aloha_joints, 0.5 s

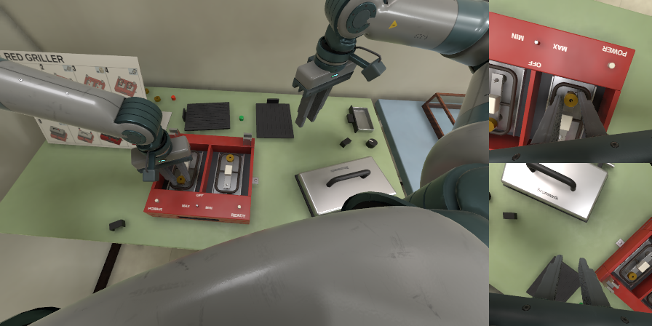R joints 85 64 -73 139 -82 100 64, 407 -301 188, 0 1 -100, -19 98 1, 30. L joints 103 23 -121 133 81 -63 -73, 409 88 56, 0 0 -100, 1 100 0, 30. Torso joints 741. Base. Camera 118 -22 588, 46 -15 -87, -32 -95 0
[1.804, 0.406, -2.113, 2.318, 1.420, -1.094, -1.268, 0.23, 1.480, 1.120, -1.274, 2.419, -1.435, 1.737, 1.117, 0.24, 0.741, 0.000, 0.000, 0.000]

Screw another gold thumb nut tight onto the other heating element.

[1.749, 0.436, -2.044, 2.321, 1.410, -1.167, -0.093, 0.23, 1.483, 1.120, -1.273, 2.419, -1.432, 1.739, 1.117, 0.24, 0.740, 0.000, 0.000, 0.000]
